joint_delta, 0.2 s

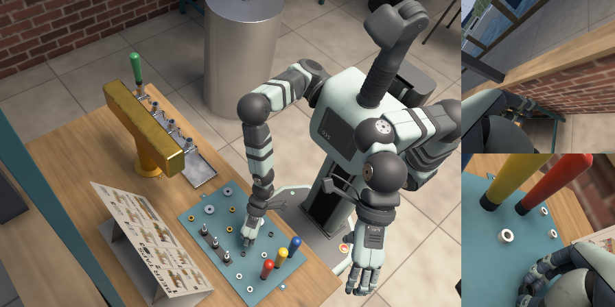R joints 110 -9 29 109 14 33 -19, 438 17 19, 0 -2 -100, 84 55 -1, 11, tips 13 26 104, 20 49 105, 5 50 105, -8 34 51. L joints 166 4 15 72 72 -48 -12, 498 304 541, 1 0 -100, -66 -75 0, 81, tips 13 10 103, 18 -89 104, 3 -89 105, -11 -90 102. Torso joints 690. Base. Camera 866 338 1237, -39 -43 -81, -80 60 7

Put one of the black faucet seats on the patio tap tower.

R553523507540497482498489t500505498i500497499m500498499r500501499 L501500500501500500500500 B500500500
